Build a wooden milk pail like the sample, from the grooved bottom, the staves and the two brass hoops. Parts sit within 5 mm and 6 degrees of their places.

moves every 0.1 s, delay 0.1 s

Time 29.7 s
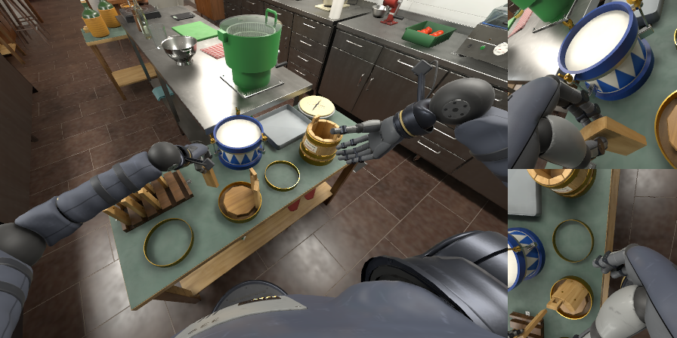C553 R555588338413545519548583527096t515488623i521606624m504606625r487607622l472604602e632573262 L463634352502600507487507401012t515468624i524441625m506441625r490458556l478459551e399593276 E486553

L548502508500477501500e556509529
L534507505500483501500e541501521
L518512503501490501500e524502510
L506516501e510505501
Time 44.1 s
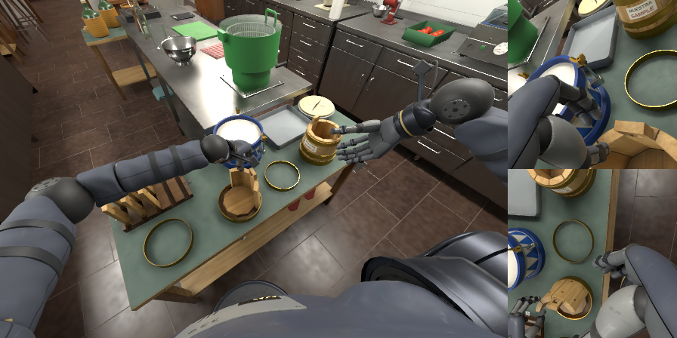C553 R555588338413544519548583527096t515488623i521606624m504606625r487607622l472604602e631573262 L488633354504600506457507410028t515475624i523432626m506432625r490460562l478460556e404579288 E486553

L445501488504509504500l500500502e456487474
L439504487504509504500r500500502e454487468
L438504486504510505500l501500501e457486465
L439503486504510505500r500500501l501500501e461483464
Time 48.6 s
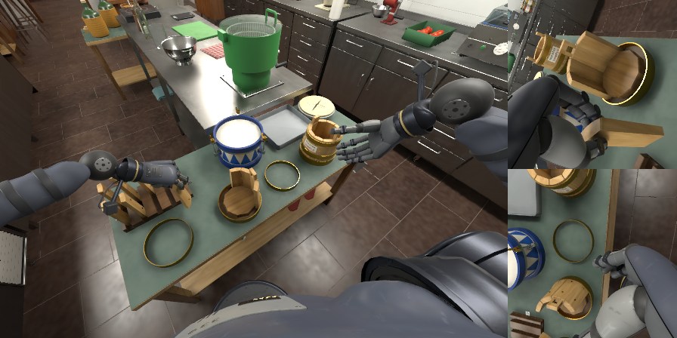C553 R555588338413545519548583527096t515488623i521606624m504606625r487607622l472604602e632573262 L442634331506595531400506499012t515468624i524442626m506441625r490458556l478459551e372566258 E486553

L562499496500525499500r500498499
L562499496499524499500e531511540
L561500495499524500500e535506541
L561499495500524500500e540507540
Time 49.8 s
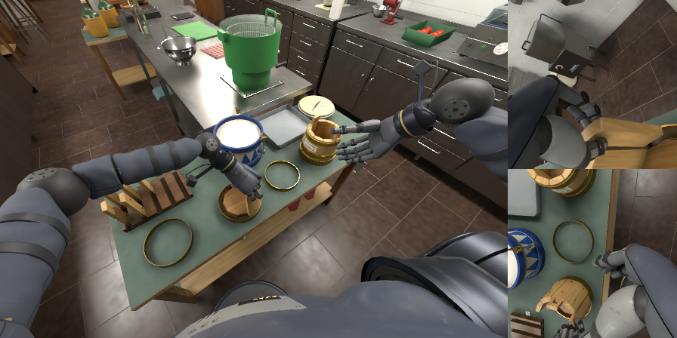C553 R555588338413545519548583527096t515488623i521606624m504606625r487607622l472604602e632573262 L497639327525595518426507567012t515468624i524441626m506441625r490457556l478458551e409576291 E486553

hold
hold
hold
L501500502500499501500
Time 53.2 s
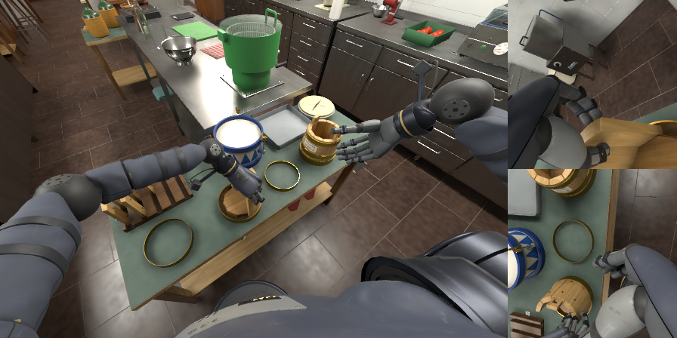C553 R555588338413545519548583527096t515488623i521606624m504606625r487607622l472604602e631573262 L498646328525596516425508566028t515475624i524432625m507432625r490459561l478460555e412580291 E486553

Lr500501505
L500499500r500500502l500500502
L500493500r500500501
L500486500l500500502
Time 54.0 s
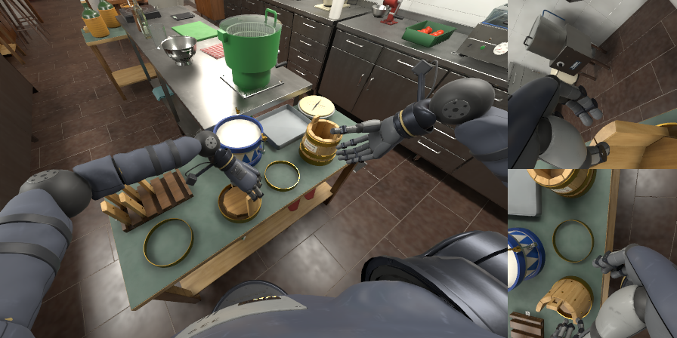C553 R555588338413544519548583527096t515488623i521606624m504606625r487607622l472604602e631573262 L494637328523596516422508563028t515475624i524432625m507432625r490460566l478460559e406576290 E486553

L452499499497484500500e460493477
L442500499496481500500l500501501e455494469
L437500499495480500500e456494465
L438500499495479500500e461492465
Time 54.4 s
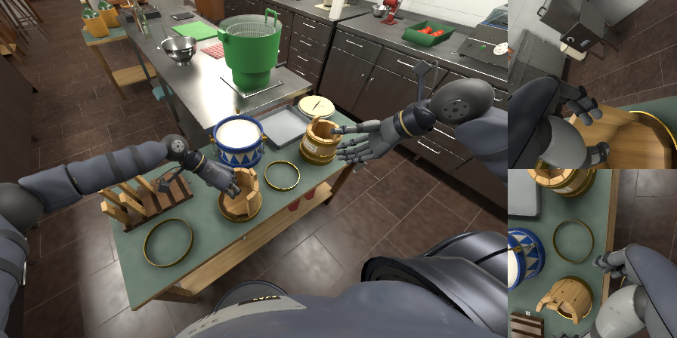C553 R555588338413545519548583527096t515488623i521606624m504606625r487607622l472604602e632573262 L471637328519597516409511539028t515475624i524432625m507432625r490460566l479461560e389573278 E486553

L438499500495479501500
L438499500495479501500
L438500500495479501500
L438500500495480500500e478491467
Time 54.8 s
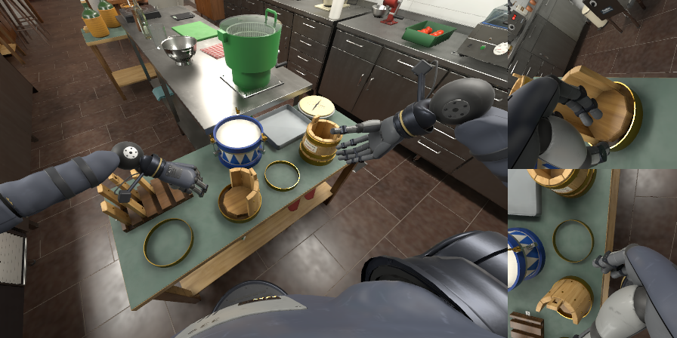C553 R555588338413544519548583527096t515488623i521606624m504606625r487607622l472604602e631573262 L444637328513598514401512508028t515475624i524432625m507432625r490460566l478461560e375570262 E486553

L438500500495480500500e481489468
L438499500495479501500e485491472
L438499501495479501500e488493474
L438500500495480501500e490493477
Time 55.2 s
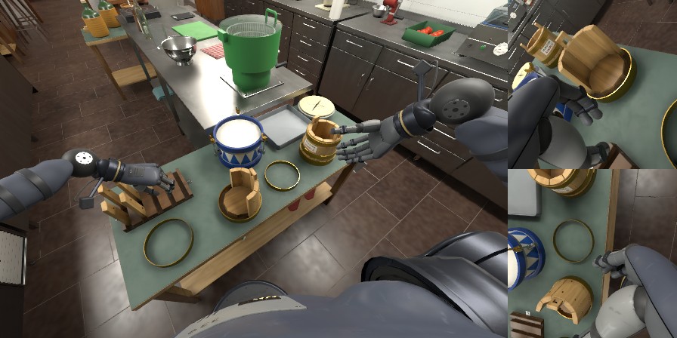C553 R555588338413545519548583527096t515488623i521606624m504606625r487607622l472604602e631573262 L417637328509599510403511476028t515475624i524432625m507432625r490460566l478461560e368566249 E486553

L439500500495480501500e492493480
L441500500495480501500e494494484
L450501500496483501500
L462504500497488501500
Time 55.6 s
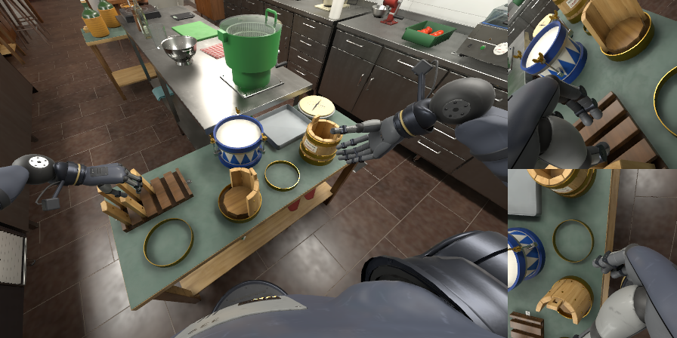C553 R555587338413545519548583527096t515488623i521606624m504606625r487607622l472604602e632573262 L392637327506600505414508449028t515475624i524432625m507432625r490460566l478461560e365564242 E486553

L479512500498493501500
L492520500
L499522501
L500518501501500500500
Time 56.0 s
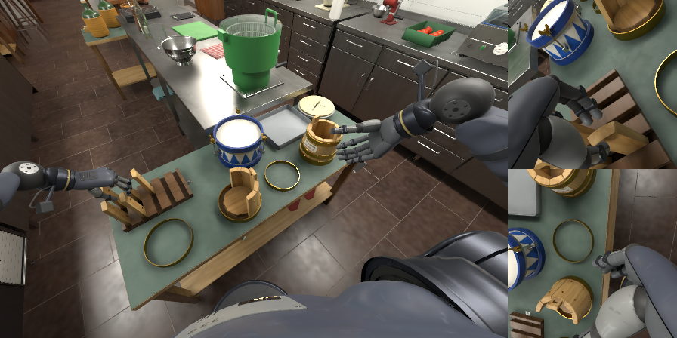C553 R555587338413545519548583527096t515488623i521606624m504606625r487607622l472604602e631573262 L386644327505600503417506444028t515475624i524432625m507432625r490460566l478461560e366567243 E486553

L500510500
L500504499
hold
hold
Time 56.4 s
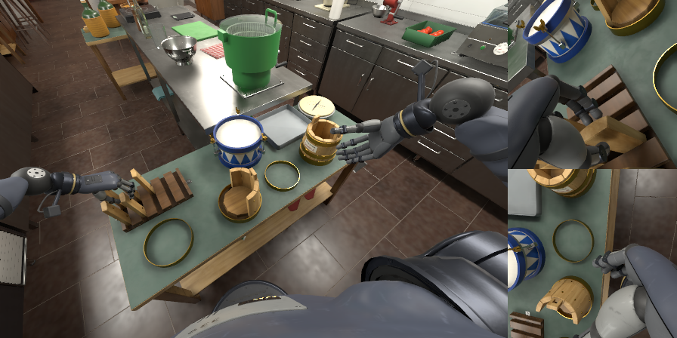C553 R555587338413545519548583527096t515488623i521606624m504606625r487607622l472604602e631573262 L386646327505600504418507444028t515475624i524432625m507432625r490460566l478461560e366568243 E486553

Lt500497500i500503500m499503500
Lt500495500i500504500m499505500
Li500504500m500505500
Lt500496500i500504500m500505500
Lt500496500i500504500m500505500
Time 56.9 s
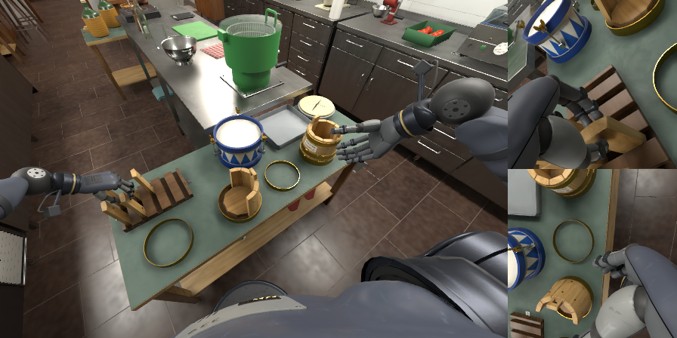C553 R555587338413545519548583527096t515488623i521606624m504606625r487607622l472604602e631573262 L386646327505600504418507444019t515470624i524436625m506437625r490460566l478461560e366568243 E486553

Li500504500m500505500
Lt500501500i500505500m500501500
Lt500496499i499501500m500502499
Lt501486496i499504498m500506497r500500498l501499498
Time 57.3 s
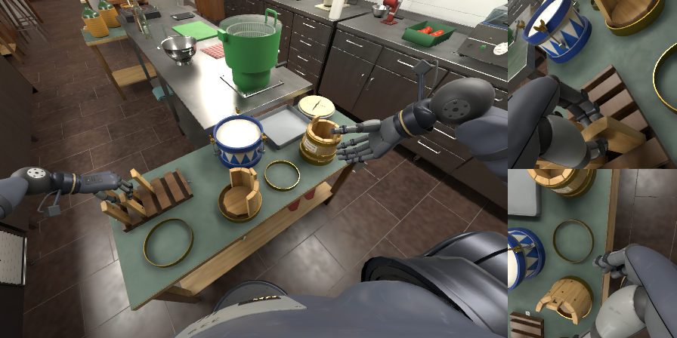C553 R555587338413545519548583527096t515488623i521606624m504606625r487607622l472604602e631573262 L386646327505600504418507444016t515470625i524440626m506440626r490460566l478461560e366568243 E486553

Lt502478493i498507497m499509496r500500497
L500499500t502477492i498510496m499511495l501500497
L501493500m499512495r500500497l501500497
L501484500i499511496r500500497
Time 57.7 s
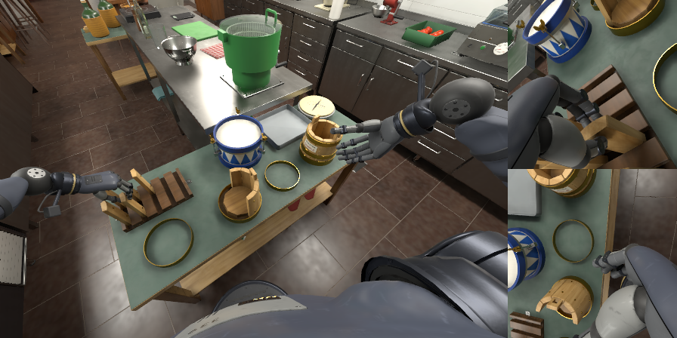C553 R555587338413545519548583527096t515488623i521606624m504606625r487607622l472604602e632573262 L386646327505600504418507444012t515467624i523439625m506440625r490460563l479461557e366568243 E486553

L504474501500497500500r500500497l500500498e495484494
L510469502500493500500m500511495r500500497l500500498e494481492
L525476506499485500500e496486492
L539489510499477500500r500499497l500499498e498488497
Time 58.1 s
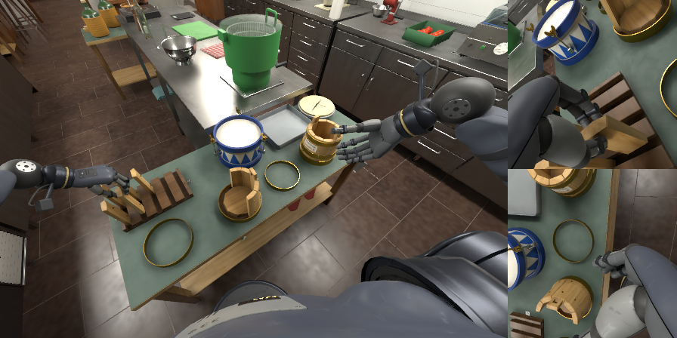C553 R555587338413545519548583527096t515488623i521606624m504606625r487607622l472604602e632573262 L389635328505600504422506438012t515467624i524440625m506441625r490460560l479461554e364561239 E486553

L539496511501477500500e499486503
L532498508501481500500
L528499507500483499500i498510497r499499498l500499498
L527499507500483499500e503489514
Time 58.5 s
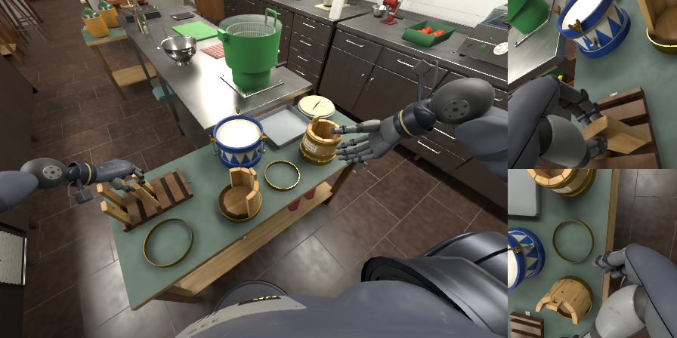C553 R555587338413545519548583527096t515488623i521606624m504606625r487607622l472604602e631573262 L404634332503600505445506417012t515467624i524440625m507441625r490459558l479460553e364556242 E486553

L527499506500483499500e504493515
L529499507500483500500r500498499l500499499e505504515
L530500508500482500500e506514515
L530499509501481500500e508516518
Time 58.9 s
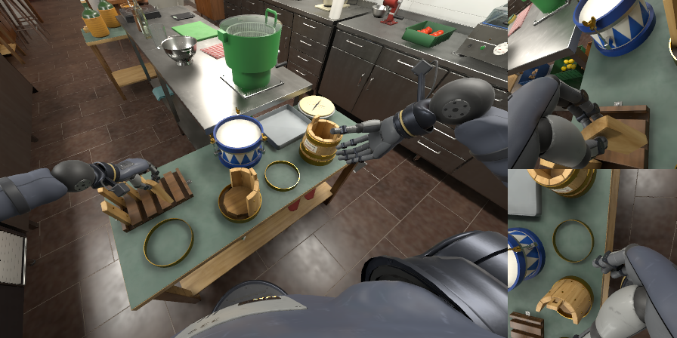C553 R555588338413545519548583527096t515488623i521606624m504606625r487607622l472604602e631573262 L417634335502600506467506406012t515467624i524440625m506441625r490458556l478458551e366558249 E486553

L532499509501479500500e512518524
L543499513500472500500e523522541
L556499516500465500500e538526558
L564499518501462500500e554528567
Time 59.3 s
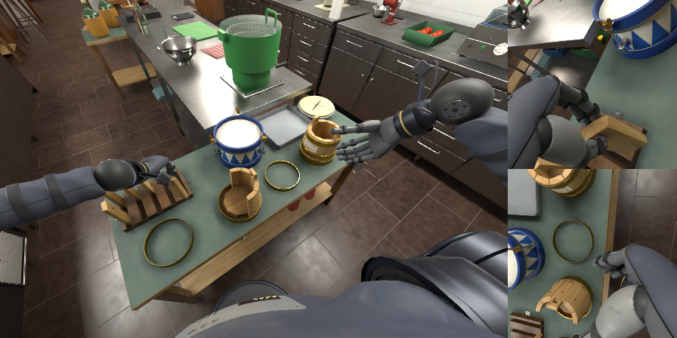C553 R555587338413545519549583527096t515488623i521606624m504606625r487607622l472604602e632573262 L433634340500600506503506400012t515467624i524440625m506441625r490457555l478458550e377567266 E486553

L565499518501461500500e568527566
L562499517500462500500e577525558
L557499515500465501500e580520547
L545503510500472501500e568515531
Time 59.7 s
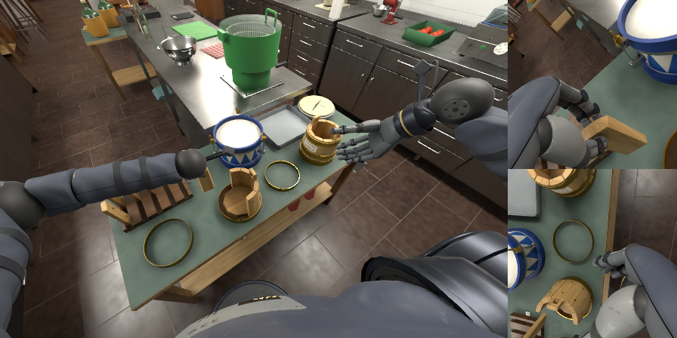C553 R555588338413545519548583527096t515488623i521606624m504606625r487607622l472604602e631573262 L460633347497600506555507417012t515467624i524440625m506441625r490457555l478458550e407577290 E486553

L532508507500480500500e551512517
L516514504500489500500
L505516501
L499510500
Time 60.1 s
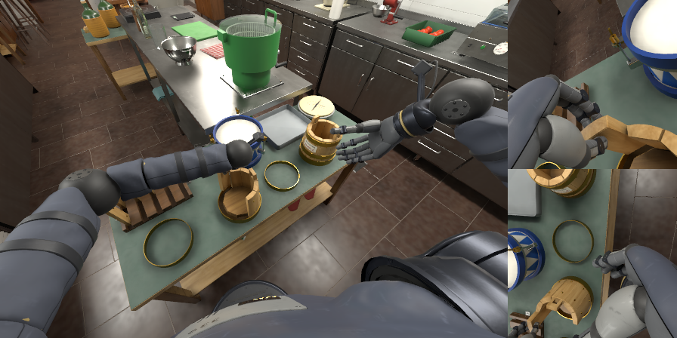C553 R555588338413545519548583527096t515488623i521606624m504606625r487607622l472604602e631573262 L471638350494600505575507434012t515467624i524440625m506441625r490457555l478458550e421582294 E486553

L499503500
hold
hold
L500500500500501500500
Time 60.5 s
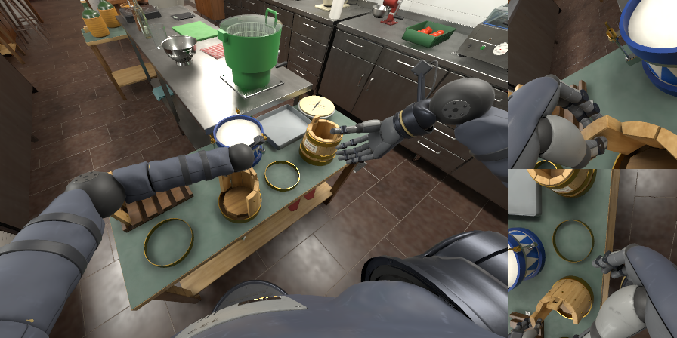C553 R555588338413545519548583527096t515488623i521606624m504606625r487607622l472604602e631573262 L472639350495600505574507433012t515467624i524440625m506441625r490457555l478458550e422582294 E486553

L501501501499504499500
L501503501498504498500
L500504500499502499500
L500505500
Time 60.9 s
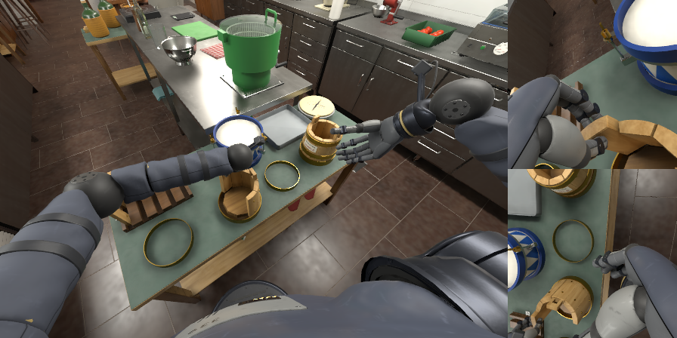C553 R555588338413545519548583527096t515488623i521606624m504606625r487607622l472604602e631573262 L472640351496600503572505430012t515467624i524440625m506441625r490457555l478458550e421583294 E486553

L501505500
L501505499
L500506499501500501500
L500506499
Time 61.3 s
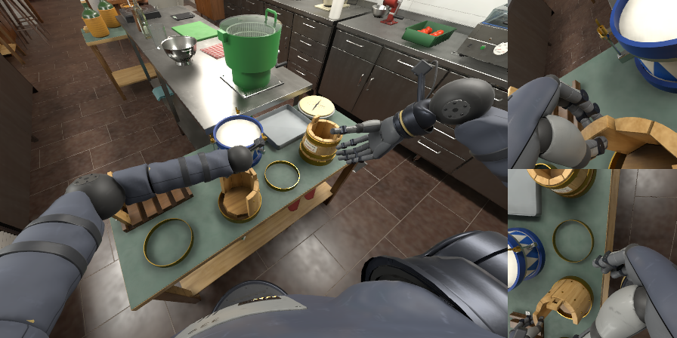C553 R555588338413545519548583527096t515488623i521606624m504606625r487607622l472604602e631573262 L472643350496600504571506430012t515467624i524440625m506441625r490457555l478458550e421584293 E486553

L500505499
L500505500
L500506500
L501505499501500501500
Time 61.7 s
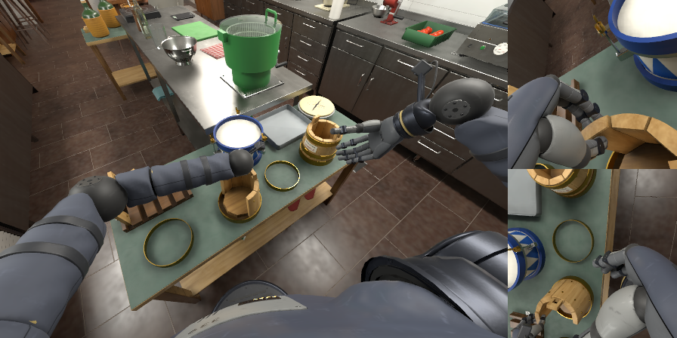C553 R555588338413545519548583527096t515488623i521606624m504606625r487607622l472604602e631573262 L472645350495600504571507430012t515467624i524440625m506441625r490457555l478458550e422585293 E486553

L500503499
L500503499500500500500
hold
hold
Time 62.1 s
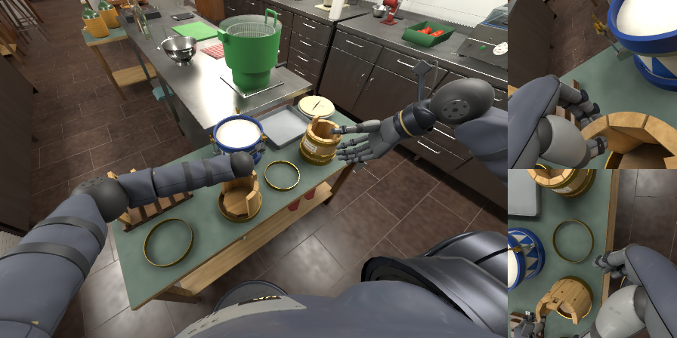C553 R555588338413545519548583527096t515488623i521606624m504606625r487607622l472604602e631573262 L472646351494600505571508430012t515467624i524440625m506441625r490457555l478458550e422585293 E486553

L500501500500500500500t501482494i499508497m499509496
L500500499t500493498i500503499m500503499
Lt500501500i500499500m500499500
L500499500t500502500i500498500m500498500
L500492500t500503500i500497500m500497500e498493503
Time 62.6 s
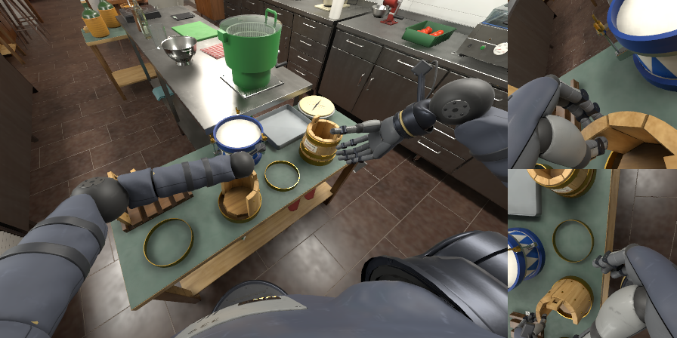C553 R555588338413545519548583527096t515488623i521606624m504606625r487607622l472604602e631573262 L472646350494600506571508430015t516469624i524438625m506439626r490457555l478458550e422585293 E486553

L499484500t500504500i500496500m500496500
L496479499501499500500t500505500i500495500m500493500r500501502l500501501
L490480498501497499500m500495500r500502506l501502505
L475485496502491499500r500502505l501503505
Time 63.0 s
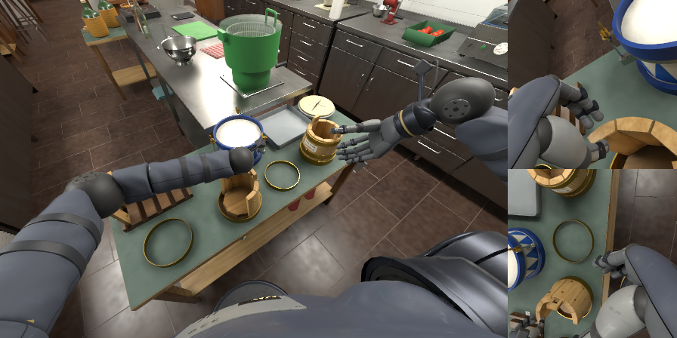C553 R555587338413545519548583527096t515488623i521606624m504606625r487607622l472604602e631573262 L471639350494600506572508431025t515473624i524434625m506434626r490457556l478458551e419581294 E486553

L460491495503486498500r500501507l501502506
L446495493504481497500r500501505l500500503e465499485
L438494492505478497500r500501504l500500503e461497481
L435493491506477497500r500500502e462498478
